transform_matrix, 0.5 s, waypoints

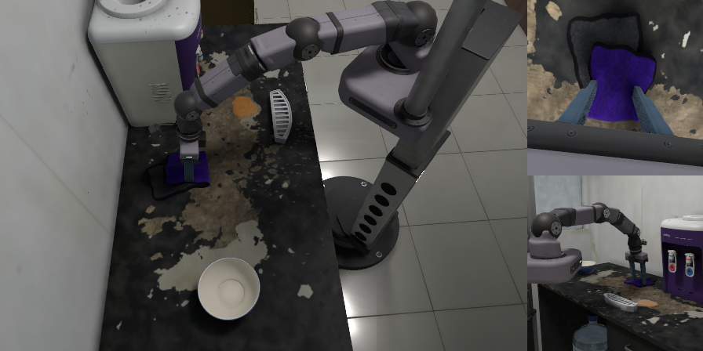R 380 533 19, 11 12 -99, 74 -68 0, 64. Camera -180 844 989, 33 -39 -86, -76 -65 0
matrix: 0.667 0.738 0.108 0.380 0.727 -0.675 0.123 0.533 0.164 -0.004 -0.986 0.019; gripper: 0.064

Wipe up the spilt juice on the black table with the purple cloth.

matrix: 0.668 0.737 0.105 0.380 0.727 -0.676 0.121 0.533 0.160 -0.005 -0.987 0.016
